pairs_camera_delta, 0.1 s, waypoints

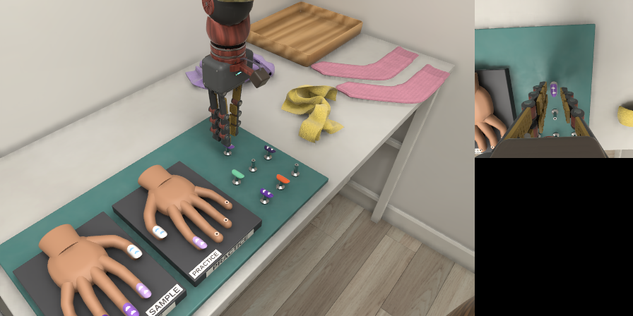R -21 -59 803, -2 73 68, 67 -50 55, 25. Camera 586, 2 -73 -68

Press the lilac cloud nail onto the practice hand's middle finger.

position x=+0 y=+14 z=+11 rotation rx=-0.1 ry=-0.3 rz=-0.5
